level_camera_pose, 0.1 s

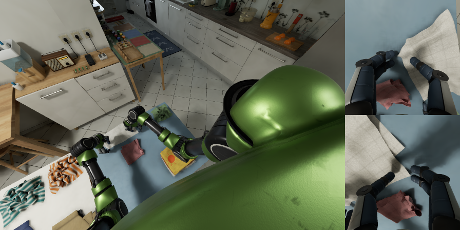R -278 801 363, 1 100 0, 99 -1 16, 34, tips 0 -26 146, 12 25 147, -12 25 147. L -450 797 237, 1 100 1, -5 -1 100, 32, tips 0 25 146, 12 -24 147, -12 -24 147. Base. Camera 1649, 0 85 53, 100 0 0
R430700341501600500599499516034t500500500i500500500m500500500 L388699309501600501495499600032t500500500i500500500m500500500 B500500500

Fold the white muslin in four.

R429703340500600500598500518034 L387702310500600501492499600032
